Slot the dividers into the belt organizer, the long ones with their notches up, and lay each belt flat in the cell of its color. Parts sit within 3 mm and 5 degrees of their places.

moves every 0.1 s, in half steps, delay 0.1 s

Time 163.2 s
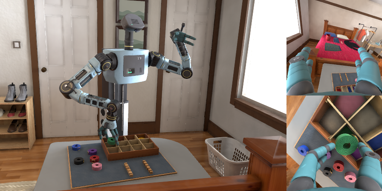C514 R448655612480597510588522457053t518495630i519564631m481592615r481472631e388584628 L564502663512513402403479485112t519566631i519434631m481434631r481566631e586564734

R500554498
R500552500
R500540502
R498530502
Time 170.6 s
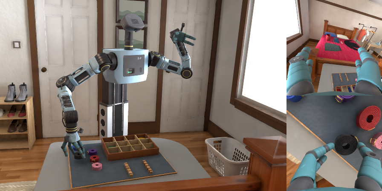C514 R408660577502600499590498457053t518493630i519562631m481592615r481472631e378579643 L564502663512513402403479485112t519566631i519434631m481434631r481566631e586564734

R594454561505502507500
R611480571505502507500
R618492576505500507500
R620496578505500507500
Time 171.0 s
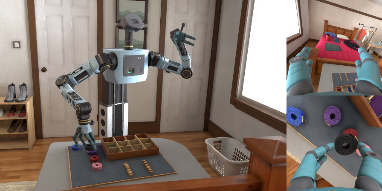C514 R422654586497600501590503456053t518493630i519562631m481592615r481472631e378578644 L564502663512513402403479485112t519566631i519434631m481434631r481566631e586564734

R618498578505500507500
R618498578505500505500
R620498578505500505500
R620496578505500505500
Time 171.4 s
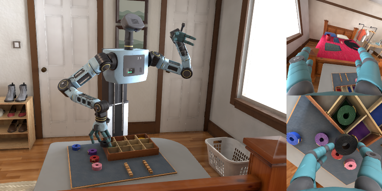C514 R444654600492600504589509456053t518493630i519562631m481592615r481472631e385585638 L564502663512513402403479485112t519566631i519434631m481434631r481566631e586564734

R620496576505500507500
R620496576505500507500
R620498576505500505500
R620498576505500505500
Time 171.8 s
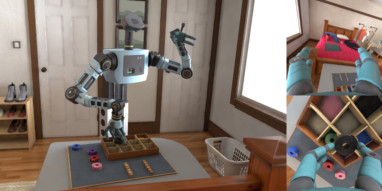C514 R464654612487599506589515456053t518493630i519562631m481592615r481472631e399597634 L565502663512513402403479485112t519566631i519434631m481434631r481566631e586564734

R616498575505500505500
R596504563
R572510548502500504500
R542510529
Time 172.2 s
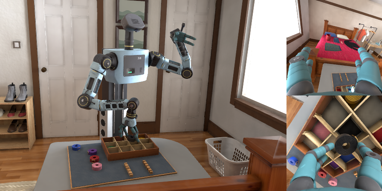C514 R480654622483598508588518457053t518493630i519562631m481592615r481472631e413604634 L565502663512513402403479485112t519566631i519434631m481434631r481566631e586564734

hold
R504502503
hold
hold
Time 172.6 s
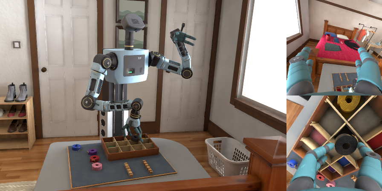C514 R484655625483598508588519457053t518493630i519562631m481592615r481472631e419606635 L565502663512513402403479485112t519566631i519434631m481434631r481566631e586564734

hold
hold
hold
R496500498
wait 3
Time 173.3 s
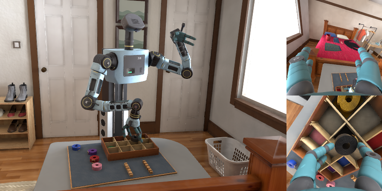C514 R484655624483598509588519457053t518493630i519562631m481592615r481472631e418606635 L565502663512513402403479486112t519566631i519434631m481434631r481566631e586564734

hold
R500520500
R502542500
R502554500498498498500
R500550500
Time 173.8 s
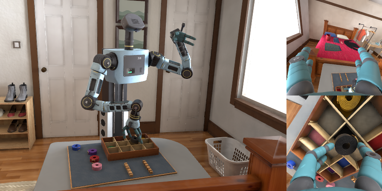C514 R484658624483598509588519457053t518493630i519562631m481592615r481472631e419606635 L565502663512513402403479486112t519566631i519434631m481434631r481566631e586564734

R498540500
R498530500500500500500
R498520502
R498512502
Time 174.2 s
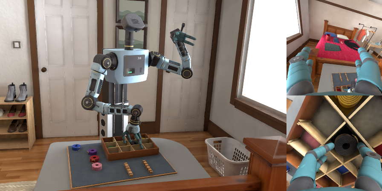C514 R484666624483598508588519457053t518493630i519562631m481592615r481472631e419606636 L565502663512513402403479485112t519566631i519434631m481434631r481566631e586564734

R498506502
hold
hold
hold
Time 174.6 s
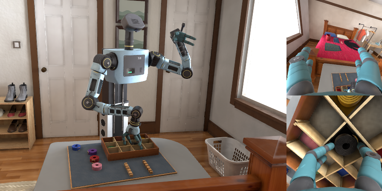C514 R484668624483598508588519457053t518493630i519562631m481592615r481472631e419606636 L565502663512513402403479486112t519566631i519434631m481434631r481566631e586564734

Rt500498502i500501500
Rt500497503i500499501
Rt500497504i500497502
R498500500
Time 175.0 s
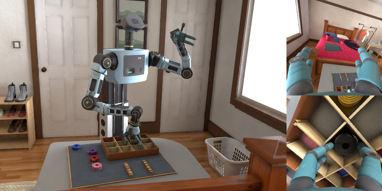C514 R484668624483598508588519457056t518491632i519563631m481592615r481472631e419606636 L565502663512513402403479486112t519566631i519434631m481434631r481566631e586564734

Rt501500501i500497502
Rt501501498i500500501
Rt500501496i500503499
Rt500499497i500507497
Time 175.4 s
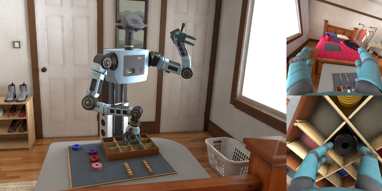C514 R484668624483598508588519457056t519491632i519563632m481592615r481472631e419606636 L565502663512513402403479486112t519566631i519434631m481434631r481566631e586564734

Rt499500496i500509496
Rt499501497i500507497
Rt498502499i500507496
Rt499502502
Rt500500503
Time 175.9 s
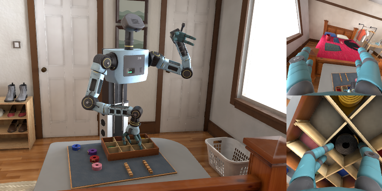C514 R484668624483598508588519457058t518492628i519566631m481592615r481472631e419606636 L565502663512513402403479486112t519566631i519434631m481434631r481566631e586564734

Rt502502503
Rt503501503i500505499
R500490498t503500503i500502500
R500472498t501498501i500499501
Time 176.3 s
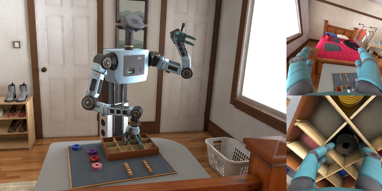C514 R484668624482598508588519458057t519494632i519567630m481592615r481472631e419606636 L565502663512513402403479486112t519566631i519434631m481434631r481566631e586564734

R500448498t499498499i500500501
R500426500t498499498i500501500
R489422493500500498500i500503499
R472434481500500496500i500504498
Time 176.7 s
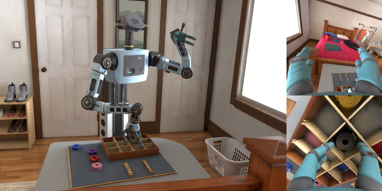C514 R484659624483598508588519457057t519492632i519565632m481592615r481472631e418606635 L565502663512513402403479486112t519566631i519434631m481434631r481566631e586564734

R445456462498500496500i500502499e447482492
R419480445497500494500i500500499
R399496430495500493500i500499500
R390504423495500491500
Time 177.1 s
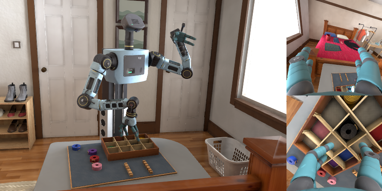C514 R475652618486599507589515457059t519492631i519568630m481592615r481472631e406601634 L565502663512513402403479486112t519566631i519434631m481434631r481566631e586564734

R388504421495500491500
R390504421495500491500
R390504421495500491500
R390504421495500491500e432440520
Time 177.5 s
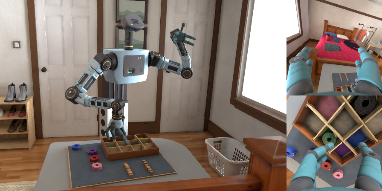C514 R456653604492600504590509457059t519492631i519567630m481592615r481472631e390589634 L564502663512513402403479486112t519566631i519434631m481434631r481566631e586564734

R390504421493500491500e443450527
R388506421493500491500
R394518426493500493500
R408536435495500493500
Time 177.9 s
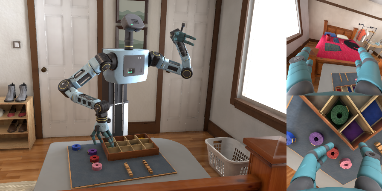C514 R438654591499600502590502457059t519492631i519567630m481592615r481472631e381582639 L564502663512513402403479486112t519566631i519434631m481434631r481566631e586564734

R430552450
R456562471
R478554487
R492534497498500500500
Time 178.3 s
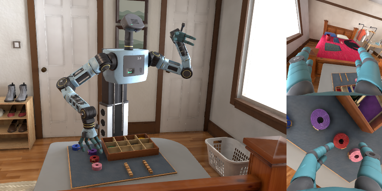C514 R427663582502600500590499457059t519492631i519567630m481592615r481472631e382582639 L564502663512513402403479486112t519566631i519434631m481434631r481566631e586564734

hold
hold
hold
hold
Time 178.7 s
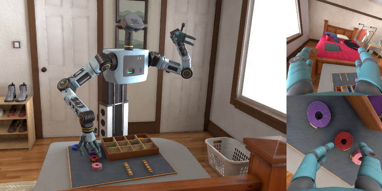C514 R426666582502600500590498457059t519492631i519567630m481592615r481472631e382583639 L564502663512513402403479486112t519566631i519434631m481434631r481566631e586564734

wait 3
R500498504
hold
hold
R500500502
hold
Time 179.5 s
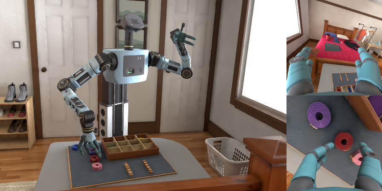C514 R426666582502600500590498457059t519492631i519567630m481592615r481472631e382583639 L564502663512513402403479485112t519566631i519434631m481434631r481566631e586564734

hold
R500512500
R500526502
R500534502
R502532502
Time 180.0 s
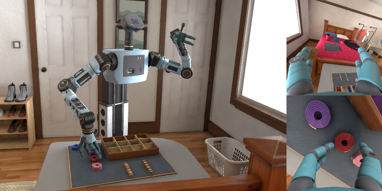C514 R427668582501600500590499457059t519492631i519567630m481592615r481472631e383584639 L564502663512513402403479486112t519566631i519434631m481434631r481566631e586564734

R500522502
R500510502
hold
hold
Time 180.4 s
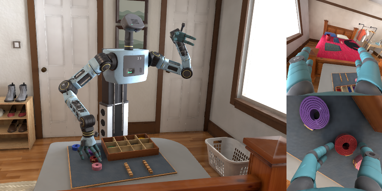C514 R427672582502600500590498457059t519492631i519567630m481592615r481472631e384585638 L564502663512513402403479485112t519566631i519434631m481434631r481566631e586564734

Rt500503499i500497501
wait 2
Rt500502498
Rt500503497i500498500
Rt500504497i500499499
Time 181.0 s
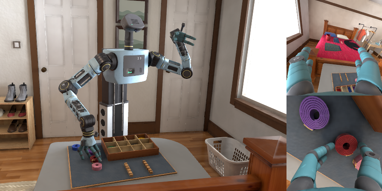C514 R427672582502600500590498457056t519494630i519566631m481592615r481472631e384585638 L564502663512513402403479485112t519566631i519434631m481434631r481566631e586564734

hold
Rt500503499i500496500
Rt500502500i500492502
hold
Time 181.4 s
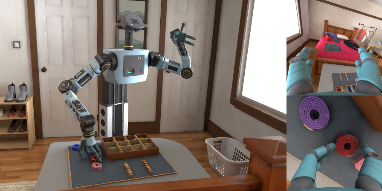C514 R427672582502600500590498457055t519495629i519566629m481592615r481472631e384585638 L564502663512513402403479485112t519566631i519434631m481434631r481566631e586564734

hold
hold
R498470500
R500440502
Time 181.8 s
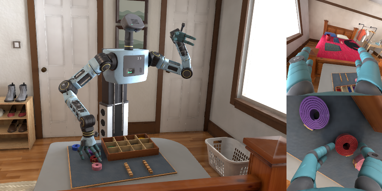C514 R427672582502600500590498457054t519495630i519565629m481592615r481472631e384585638 L564502663512513402403479485112t519566631i519434631m481434631r481566631e586564734

R511408505
R528398513500502502500
R561420525500500504500
R593452537503500506500
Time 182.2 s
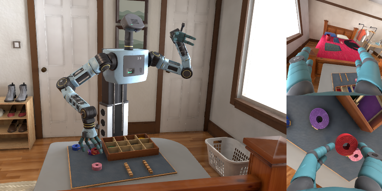C514 R431656584501600499590499456054t519495630i519565629m481592615r481472631e381581638 L564502663512513402403479486112t519566631i519434631m481434631r481566631e586564734

R616480546505500507500
R625492547505500507500
R625496549505500507500
R625498549505500507500
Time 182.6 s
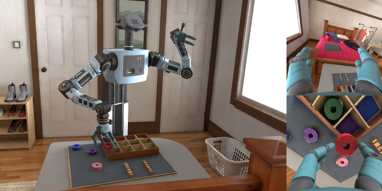C514 R448654590496600501590504456054t519494630i519565629m481592615r481472631e386584632 L565502663512513402403479485112t519566631i519434631m481434631r481566631e586564734

R627498549505500507500e598566474
R627496549505500507500e609566483
R627496549503500506500
R627496549503500506500
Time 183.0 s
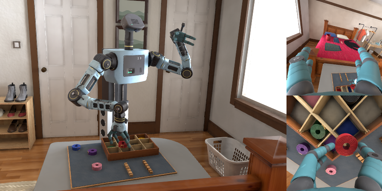C514 R472654599490599504589510456054t519494630i519565629m481592615r481472631e406597626 L564502663512513402403479485112t519566631i519434631m481434631r481566631e586564734

R627496549503500506500
R627496549505500505500
R625496549505500505500
R619498548505500505500
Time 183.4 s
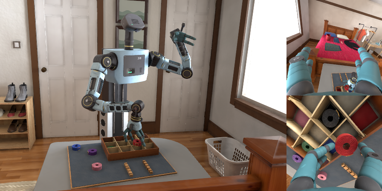C514 R493654607486599507589516456054t519494630i519565629m481592615r481472631e428604625 L565502663512513402403479485112t519566631i519434631m481434631r481566631e586564734

R600504540503500506500
R574512529
R542512517
hold
